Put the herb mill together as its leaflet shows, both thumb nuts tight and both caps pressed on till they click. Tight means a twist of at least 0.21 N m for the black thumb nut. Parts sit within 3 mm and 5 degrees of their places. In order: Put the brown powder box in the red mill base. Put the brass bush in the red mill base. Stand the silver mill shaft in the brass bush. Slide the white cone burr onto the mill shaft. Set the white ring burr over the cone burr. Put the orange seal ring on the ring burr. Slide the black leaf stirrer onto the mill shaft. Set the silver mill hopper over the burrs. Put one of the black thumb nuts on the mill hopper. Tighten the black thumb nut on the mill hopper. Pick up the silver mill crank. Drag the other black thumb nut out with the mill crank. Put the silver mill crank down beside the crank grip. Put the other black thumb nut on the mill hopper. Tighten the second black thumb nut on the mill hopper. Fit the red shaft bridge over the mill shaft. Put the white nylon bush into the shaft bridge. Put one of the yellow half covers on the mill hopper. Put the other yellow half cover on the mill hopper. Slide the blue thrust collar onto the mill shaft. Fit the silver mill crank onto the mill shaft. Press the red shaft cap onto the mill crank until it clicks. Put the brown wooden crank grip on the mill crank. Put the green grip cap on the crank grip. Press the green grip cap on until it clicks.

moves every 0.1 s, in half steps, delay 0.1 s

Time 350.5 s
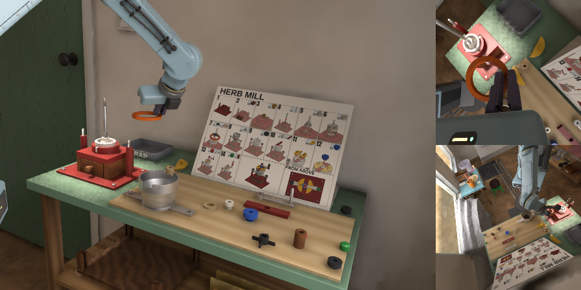C518 R463553493465576555584500554008e426469423

R416464527500478500500
R423470523498480501500
R441478518498486501500
R461486511500492500500
R481492504
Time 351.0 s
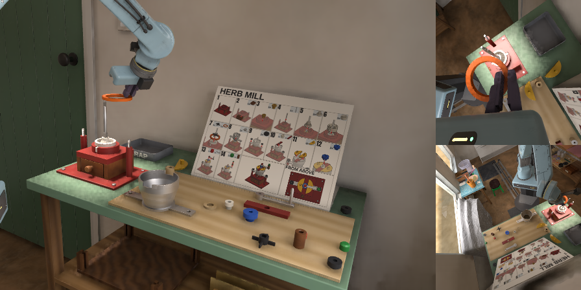C518 R442544499456577547573500568008e416463424

R496498501500498500500
hold
hold
R488500514
R476500528
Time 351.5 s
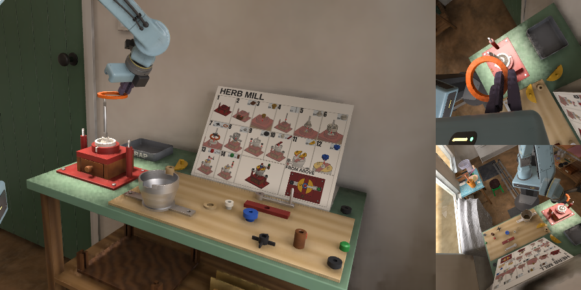C518 R439543500455577546572500569008e415463424

R463504541
R462508543502500499500
R472516530
R489524513
R498532504
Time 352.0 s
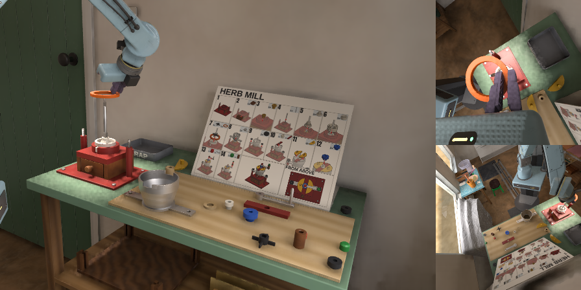C518 R431545509456577546572500569008e412464429

R498538501
R500552500
R502564499
R502570499
R500568500
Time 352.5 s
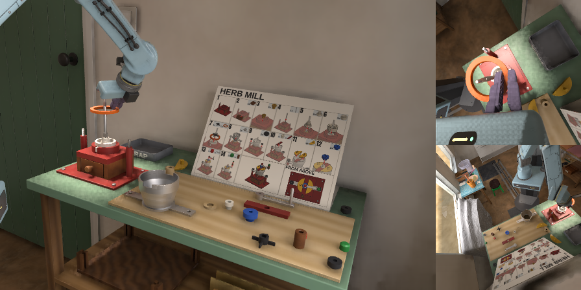C518 R431558509456577547572500569008e415469433

R500568500
R500566500
R500552500
R500536500
R500516500
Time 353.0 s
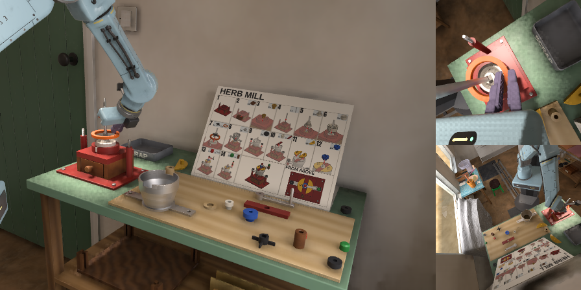C518 R431576509456577547572500569008e421478438

hold
hold
R499502498
R498506497
R499508498
R500508500
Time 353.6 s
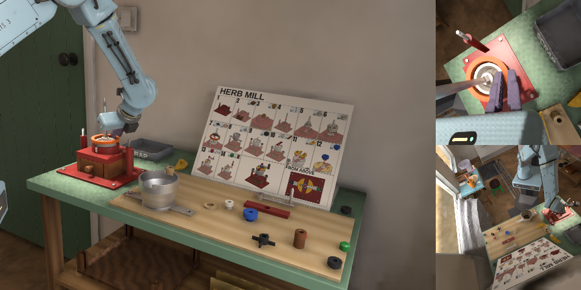C518 R430578509456577547572499569008e422479439

R500506500
hold
hold
R500504500500500500514
R500504500500500500505
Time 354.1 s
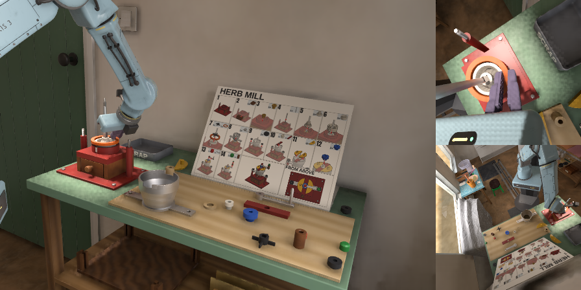C518 R430579509456576547572499569008e423480439

hold
hold
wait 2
R500502500
R503498500
R508482494
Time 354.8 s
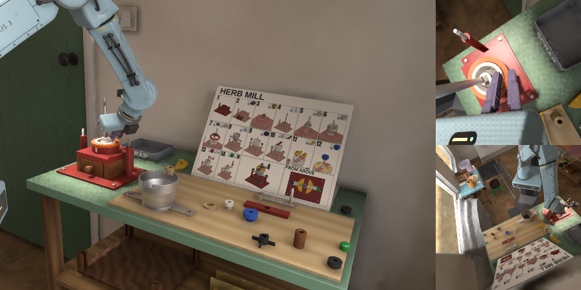C518 R431579509455576547572499569013e423480439

R517464485500502500500
R537460466500508500500
R556470447500512500500
R571480434500516500500
R577488429500518500500
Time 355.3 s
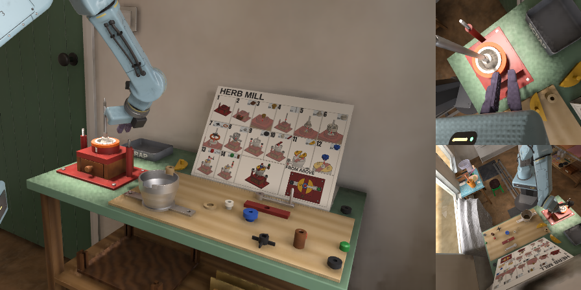C518 R440571500459576550576499564013e424474432

R578494427498518501500
R578498427498518501516
R579500425500520500500
R582504426500520500500
R580506427500520500500
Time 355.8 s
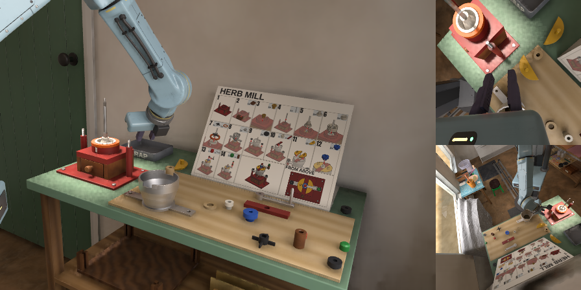C518 R462570480468577556587500549029e431471420

R579510428500520500500
R579510425500520500500
R578512427500518500500
R578516427500518500500
R579518428500518500500
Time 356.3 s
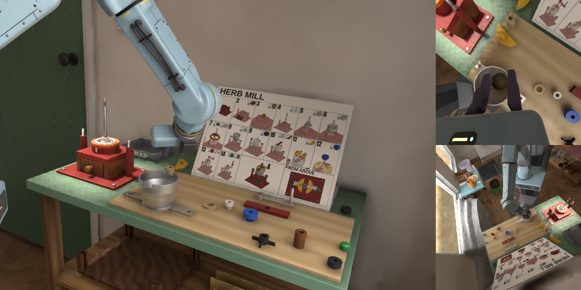C518 R484573459479576561594500533029e441474410

R579520428500520500500
R576522428500520500500
R576524428500518500500
R578526427500518500500
R578530427499520498500
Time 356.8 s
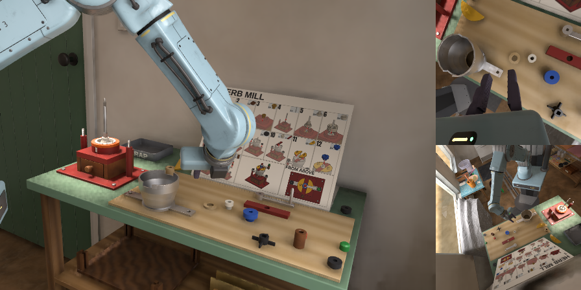C518 R506579439490576564599501516029e451482400

R576532430499520498500e537546473
R576534430500518500500e537552473
R574536429500518500500
R571534431502518499500
R564534439502516499500
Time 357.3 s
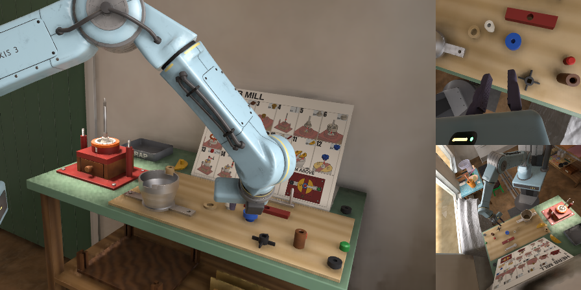C518 R526588420501577564600501498029e462495392

R549528455500512500500
R533518471499508498500
R515508487
R504502495500502500500
hold
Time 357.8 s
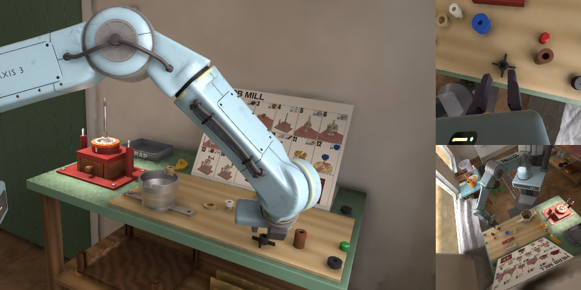C518 R536593410507577564599500490029e468505385

hold
R503508510
R504516522
R503526525
R502528520
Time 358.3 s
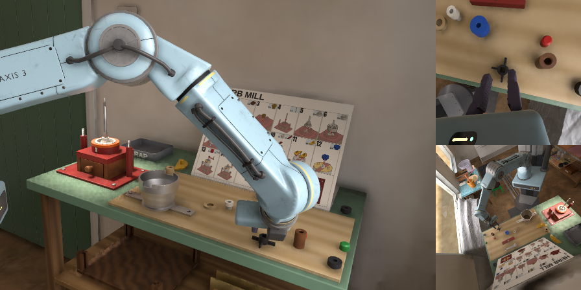C518 R537596414506576564599501490029e468507387

R501522512
R496516505
hold
hold
R500500500
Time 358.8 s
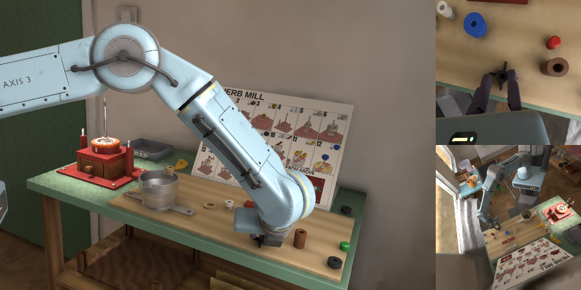C518 R536600416506577564599500489029e469511388

R500500500500500500471
hold
hold
hold
hold
hold
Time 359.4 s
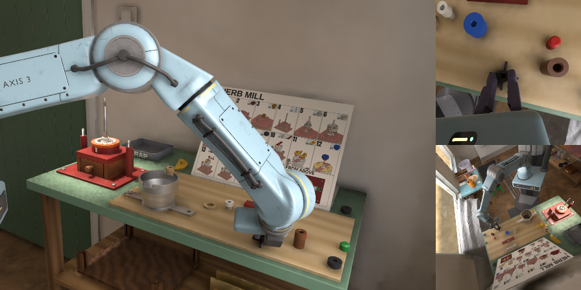C518 R536600416506577564599500489020e469510388

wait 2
R498480501
R494460505500498500500
R474444522500490500500
R452438540500480500500
R434436552500472500500
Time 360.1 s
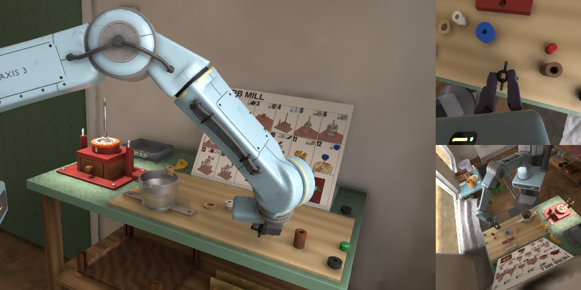C518 R534593417505576564600500493019e466504389

R425442557500470500500
R423444561500468500500
R421444562501466502500
R421448562500466503500
R420450560498466501500
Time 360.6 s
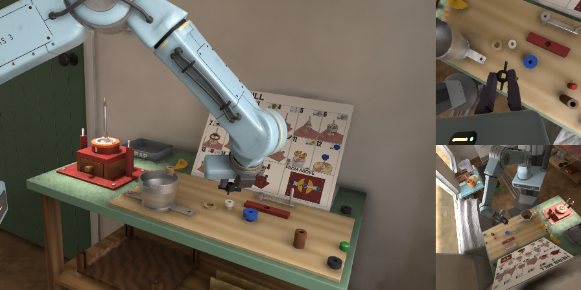C518 R514577433487576563598499521019e456487396

R419452561500466500500
R420454563501466502500
R420456563500466503500
R417458563498466501500
R417458563500466500500
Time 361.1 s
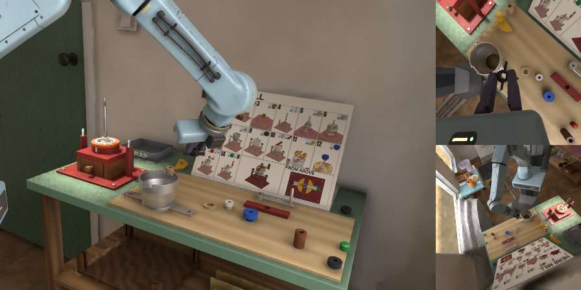C518 R492563450467576556586500550019e445476403

R418460564500464500500
R418464564500464500500
R417466563500466500500
R415466564501464502500
R417468563500464503500
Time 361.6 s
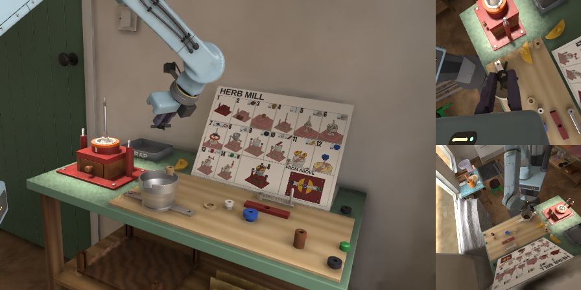C518 R469553468452577542565500576019e435469411

R418474564498464501500
R416474565500464500500
R416476565500464500500
R418480564500466500500
R419484561500466500500
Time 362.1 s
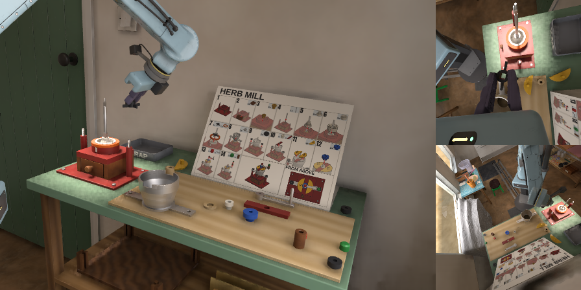C518 R446545485440577522536500593019e427469421

R427486556500468500500
R446490541501476502500
R466494527501486502500
R484498512500494500500
hold
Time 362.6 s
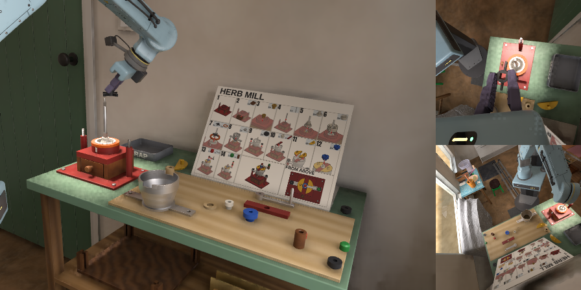C518 R429542498436576507511500599019e422472430

hold
hold
hold
R491500514
R480502527500498500500
